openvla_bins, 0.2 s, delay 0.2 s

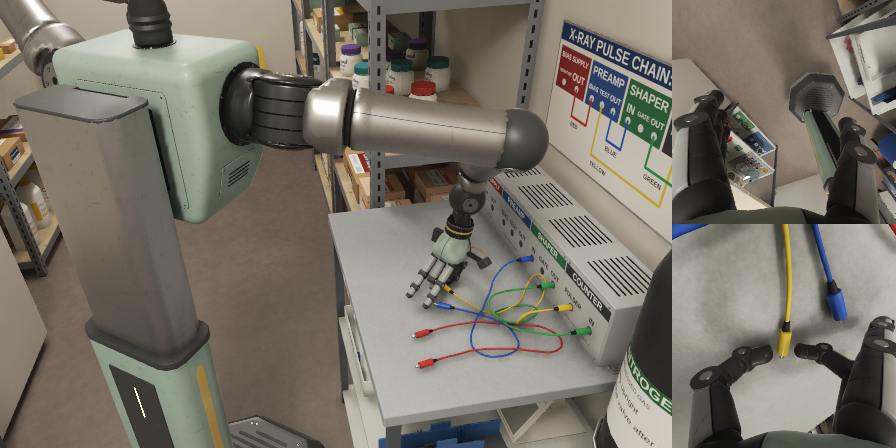R 250 147 1267, -13 87 48, -71 26 -65, 22, tips 0 -21 129, 23 96 135, 0 19 131, -23 97 134. L -444 -290 1409, 4 84 53, 88 22 -42, 126, tips 0 76 145, 23 -74 147, 0 -74 147, -23 -74 147. Camera 819, -4 -84 -54

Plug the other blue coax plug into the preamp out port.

128 121 115 129 121 121 45 128 128 128 128 130 126 128 128 128 128 129 127 128 128 128 128 128 128 255 128 128 128 128 128 128 128 128 128 128 128 128
